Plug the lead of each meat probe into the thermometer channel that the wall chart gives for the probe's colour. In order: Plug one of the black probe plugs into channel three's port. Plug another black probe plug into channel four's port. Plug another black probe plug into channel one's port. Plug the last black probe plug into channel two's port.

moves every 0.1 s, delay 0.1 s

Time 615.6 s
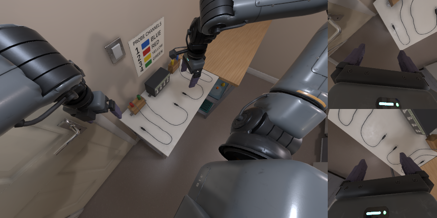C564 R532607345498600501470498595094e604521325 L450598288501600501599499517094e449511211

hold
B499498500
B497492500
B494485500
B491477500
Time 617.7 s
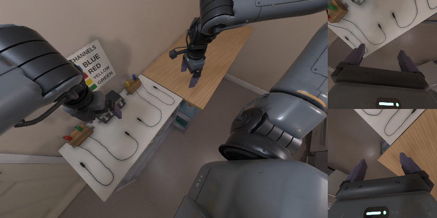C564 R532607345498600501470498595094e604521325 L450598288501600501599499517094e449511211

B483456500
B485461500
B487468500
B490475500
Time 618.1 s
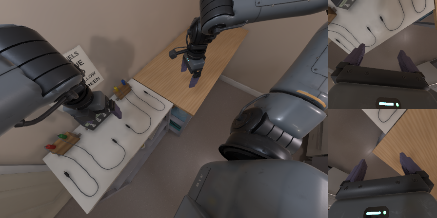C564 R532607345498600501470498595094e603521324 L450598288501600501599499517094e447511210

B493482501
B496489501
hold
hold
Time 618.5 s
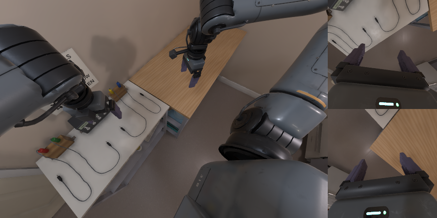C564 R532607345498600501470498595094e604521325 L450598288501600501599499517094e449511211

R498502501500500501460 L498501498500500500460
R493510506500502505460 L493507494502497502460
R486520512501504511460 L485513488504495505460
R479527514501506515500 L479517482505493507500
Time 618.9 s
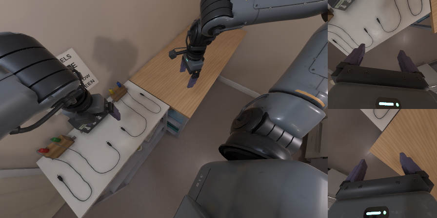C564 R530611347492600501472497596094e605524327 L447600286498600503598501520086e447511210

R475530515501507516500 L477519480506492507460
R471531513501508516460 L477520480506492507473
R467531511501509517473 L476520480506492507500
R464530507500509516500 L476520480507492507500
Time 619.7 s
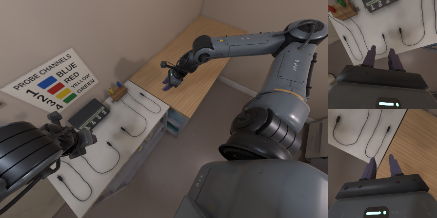C564 R501637354448585509502490600037e609557339 L426617269474595519588515545038e432515192

R454526488498511513500 L476519479508493506500e481516479
R454523483498511512500 L476519479508492506500e476525478
R455521481498510511500 L477519480508493506500e474531476
R457520477498510509500 L477519480509493506500e477531474
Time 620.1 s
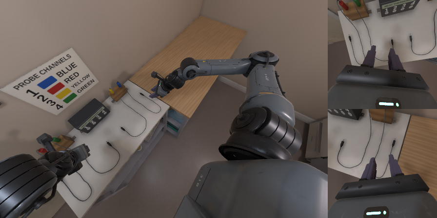C564 R481648348435574516519496598037e602584343 L416626259463589527581516557038e424523182

R459518473498510508500 L476519480509493506500e480532472
R460516469498509507500 L476519479509493506500e482534470
R462514466498509506500 L477519479509493505500e485535466
R465512463498509506500 L476519480509494505500e488537462
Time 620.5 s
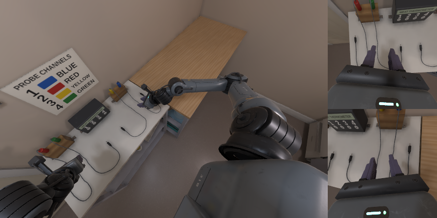C564 R461657334429567524535504594037e586615337 L404635249451580535572514568038e413541166

R469511460499508505500 L476519480510494505500e492541458
R472510458500508503500 L478519480510494505500e498540453
R475508458501508503500 L479518480510495505500e502540452
R482506462502506502500e468508496 L480515483509495504500e507535455
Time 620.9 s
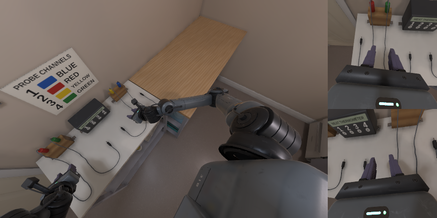C564 R449661318429563531545507589037e576627330 L395643241443571541565509575038e411555152

R490505468503505501500e464499503 L484513486508496503500e510529462
R492504470503506502500e454489510 L486511488507497503500e510521469
R494502475503505502500e446483511 L487509490507498503500e510516476
R497502478504505501500e440476509 L488507492506498503500e509514480
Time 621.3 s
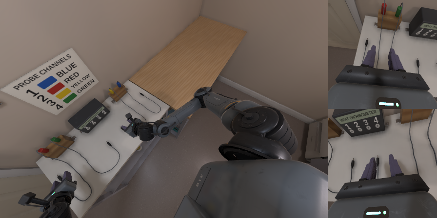C564 R444663303431561539552505585037e558627330 L388649234437564544560504580038e414568135

R499502481504504500500e433467506 L491507493505498502500e508513484
R499501486503503500500e444468503 L493505495504499501500e506509489
R500500494502503500500e462476499 L496502497502500501500
R501500497 L499501499
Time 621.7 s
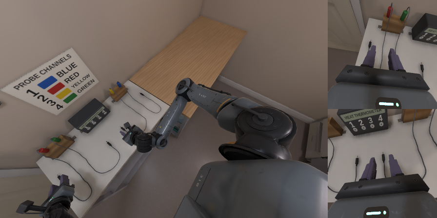C564 R444664295432558545556500583037e533615333 L384651231434559546557500582038e418573128

hold
R501501500500500500500
hold
hold
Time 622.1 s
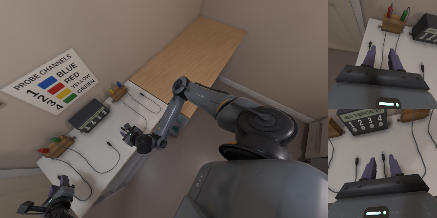C564 R444664295432557546557500582037e528612333 L384652231434559546558500582038e418573128

hold
hold
hold
L500500501
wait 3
R493510503
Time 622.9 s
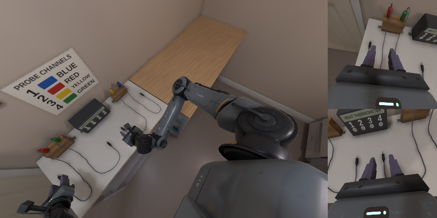C564 R444664295432557546557500582037e528612333 L384652231434559546558500582038e418573128

R486520508501501501500
R485525511 L501500499
R483524512501501502500
R486522510
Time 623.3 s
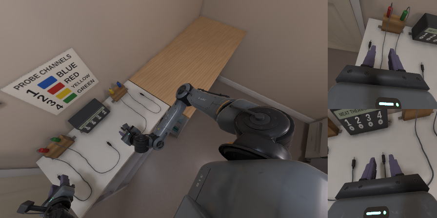C564 R439671298433557547557500582037e535622329 L384652231434559546558500582038e418573128

R489517507
R493510505
R497505502
hold
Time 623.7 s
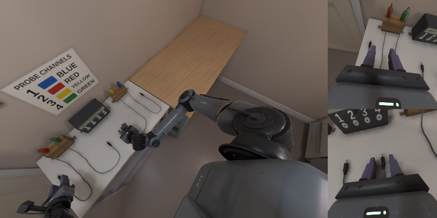C564 R434679301432555548558500581037e538627325 L384652231434559546558500582038e418573128

R500500500
hold
hold
R500500500500500500463
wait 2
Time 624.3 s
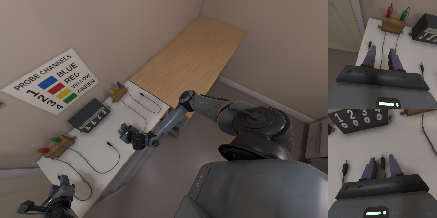C564 R434679302432555548558500581037e538627325 L384652231434559546558500582038e418573128

hold
hold
hold
hold
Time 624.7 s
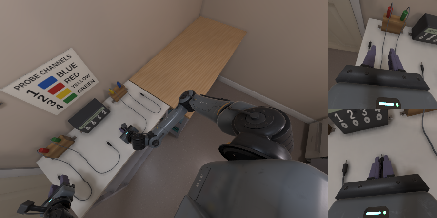C564 R434679302432555548558500581011e538627325 L384652231434559546558500582038e418573128

hold
R499498500
R495489501
R488480502
R475480505
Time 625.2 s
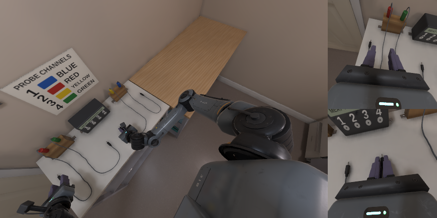C564 R432676302432555548558500581011e537627325 L384652231434559546558500582038e418573128

R463485507
R459491509
R459496511e483510479
R466502513e485508481
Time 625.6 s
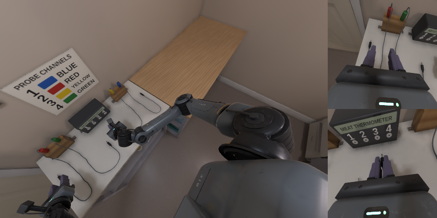C564 R416670305432555549558500581011e533629320 L384652231434559546557500582038e418573128

R475506513
R485505510
R493503505
R498501501
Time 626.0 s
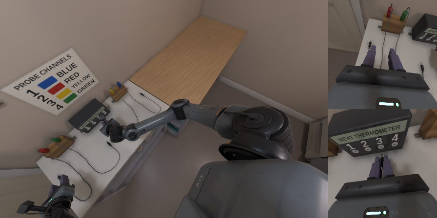C564 R406672310432556548558500581011e527631314 L384652231434559546558500582038e418573128

L500500500
hold
hold
R495500504
R489499508
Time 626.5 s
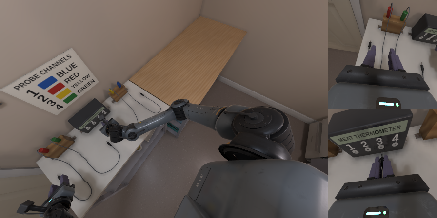C564 R405672311432555548558500581011e526631314 L384652231434559546558500582038e418573128

R488499509
R490500507
R492500505
R493500505
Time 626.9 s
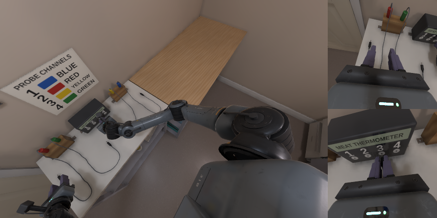C564 R401672314432555548558500581011e524631312 L384652231434559546558500582038e418573128

R493499506
R492498507
R491497508
R490497508
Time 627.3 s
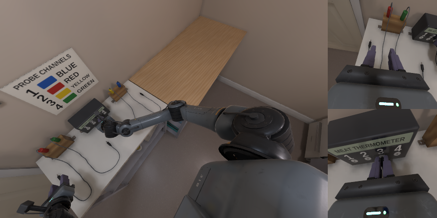C564 R399671315433556548558500581011e522630312 L384652231434559546558500582038e418573128

R491497508
hold
R498498502
R502500499
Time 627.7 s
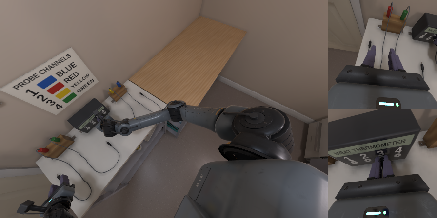C564 R398672316433557548558500582011e521630311 L384652231434559546558500582038e418573128

R502500498
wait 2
R501500499500500500527
hold
R500500500
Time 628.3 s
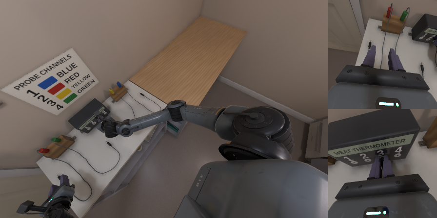C564 R398672316432555548558500581011e522630311 L384652231434559546558500582038e418573128

hold
hold
R502499499
R508492494
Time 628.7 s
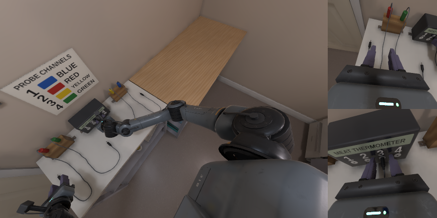C564 R398672316432555548558500581038e522630311 L384652231434559546558500582038e418573128

R516484489
R526478490e518501514
R534478495e524500519
R539488510e533500522
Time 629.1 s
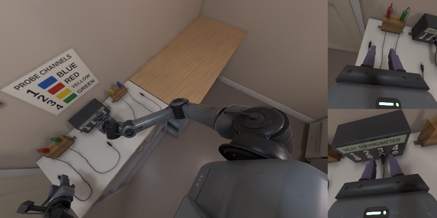C564 R405665312432555548558500581038e527630316 L384652231434559546558500582038e418573128

R541497525e540500522 L502501502
R540502533e544500519 L512505511
R539505535500501500500e545499515 L524509521501500500500
R538506536e545497513 L531512528
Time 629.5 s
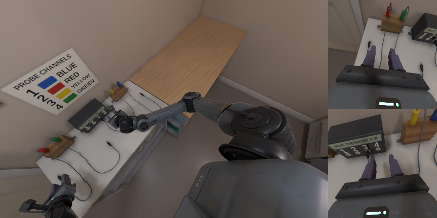C564 R422662321432555548558500581038e544630325 L386653233434559546558500582038e417574130

R538505535e545494512 L534513531
R538505535e544491511 L535513532
R538505535e543488511 L535513531500500501500
R538505535 L534514531
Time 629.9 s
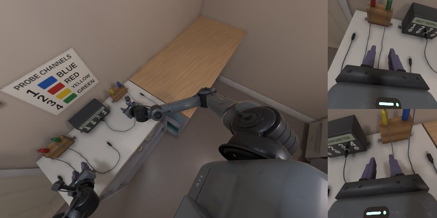C564 R440665337432555549559500581038e564627331 L400658246434559547558500582038e411580147

R538505535 L534514532
R538505535 L534513531
R538505534 L533513530
R534504530 L529511526
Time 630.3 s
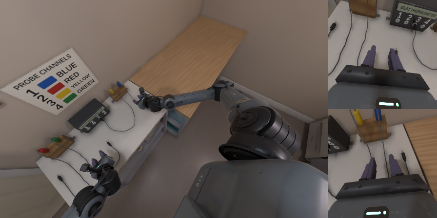C564 R457666353432555549559500581038e582618336 L416664261433558547558500582038e411593165

R529504526500500499500 L523508521
R517503516 L514505512
R507501507 L506502505
L501501501
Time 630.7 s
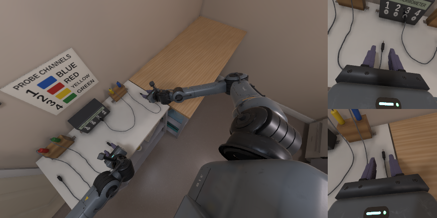C564 R469668364433556549559500581038e592609338 L426668270433558547558500582038e415602175

L500500500501500500500
L500500500
R500500500
L499502501
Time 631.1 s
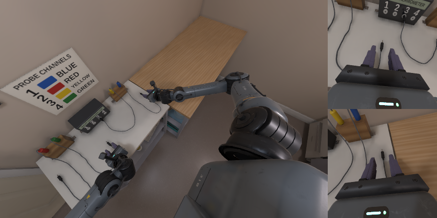C564 R469668364433556549559500581038e592608338 L426668270433557547557499582038e415601177

L494507505500501501500
L487512510
L483514513501500501500
L484516511501500501500
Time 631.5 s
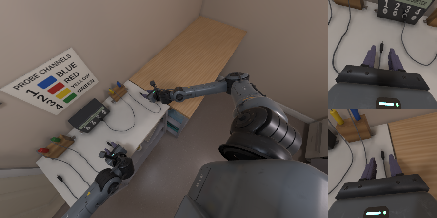C564 R469668364433556549559500581038e592608338 L422672273433557548558500581038e414598182

L488514509
L490512507500500501500
L494508504
L498504502
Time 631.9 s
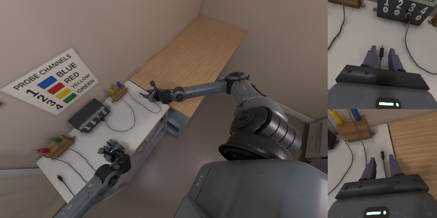C564 R469668364433556549559500581038e592608338 L417677277432555548558500581038e415597186

hold
L500501500
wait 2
L500500500500500500463
hold
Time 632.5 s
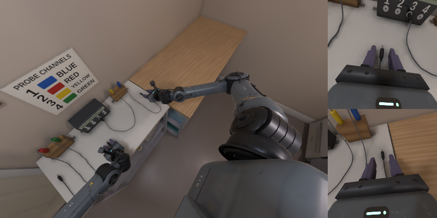C564 R469668364433556549559500581038e592608338 L417679277432555548558500581038e415597187

hold
hold
hold
hold
hold
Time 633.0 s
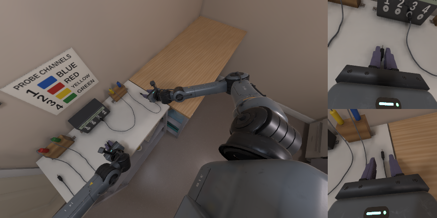C564 R469668364433556549559500581038e592608338 L417679277432555548558500581012e415597187

hold
L500498501
L500488504
L501477508
